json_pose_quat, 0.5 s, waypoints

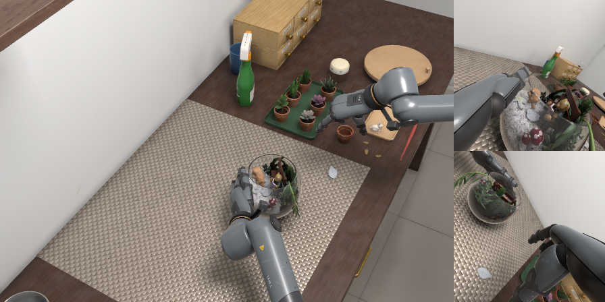R 556 -334 171, 14 -23 -96, 93 37 4, 71, tips 17 -13 122, 29 105 124, 6 44 75, -13 40 67. L 663 -109 83, -27 -86 -43, -95 30 0, 8, tips 58 -103 74, 32 -130 109, 6 -125 122, -19 -118 117. Camera 252 740 1206, 36 -59 -72, -86 -50 -2
{"right": {"position": [0.556, -0.334, 0.171], "rotation": [0.121, 0.559, 0.818, -0.056], "gripper": 0.071, "thumb": [0.017, -0.013, 0.122], "index": [0.029, 0.105, 0.124], "middle": [0.006, 0.044, 0.075], "ring": [-0.013, 0.040, 0.067]}, "left": {"position": [0.663, -0.109, 0.083], "rotation": [0.429, 0.501, -0.681, 0.317], "gripper": 0.008, "thumb": [0.058, -0.103, 0.074], "index": [0.032, -0.130, 0.109], "middle": [0.006, -0.125, 0.122], "ring": [-0.019, -0.118, 0.117]}}

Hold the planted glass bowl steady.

{"right": {"position": [0.555, -0.334, 0.172], "index": [0.029, 0.106, 0.124], "ring": [-0.013, 0.040, 0.068]}, "left": {"position": [0.613, -0.126, 0.081], "rotation": [0.452, 0.457, -0.711, 0.287], "gripper": 0.007, "thumb": [0.057, -0.104, 0.074], "index": [0.031, -0.129, 0.111], "middle": [0.006, -0.125, 0.118], "ring": [-0.019, -0.119, 0.116]}}
